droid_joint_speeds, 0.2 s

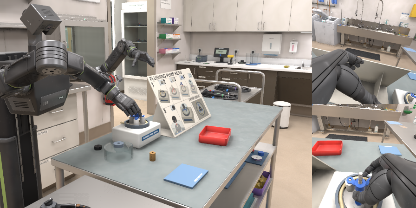R joints 115 23 -116 120 50 -71 156, 522 -2 1021, 33 48 -81, 82 -57 0, 22, tips 12 16 104, 12 64 105, 5 37 59, -8 35 51, -18 34 47. L joints 9 75 28 122 95 -62 59, 455 301 1200, 26 -75 -61, -96 -23 -14, 81, tips 13 10 103, 18 -89 104, 3 -89 105, -11 -90 102, -24 -88 86. Torso joints 702. Base. Camera 898 -1101 1345, -25 94 -24, 97 26 1

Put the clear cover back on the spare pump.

[0.06, 0.06, 0.03, 0.06, 0.05, -0.02, -0.03, 0.69, -0.001, -0.021, 0.000, 0.002, 0.015, 0.000, 0.000, -0.003, 0.005, 0.000, 0.000, 0.005, 0.000, 0.000, 0.000, 0.00, 0.00, 0.00, 0.00, 0.00, 0.00, 0.00, 0.00, 0.000, 0.000, 0.000, 0.000, 0.000, 0.000, 0.000, 0.000, 0.000, 0.000, 0.000, 0.000, 0.000, 0.000, 0.000, 0.000, 0.000, 0.000, 0.00]
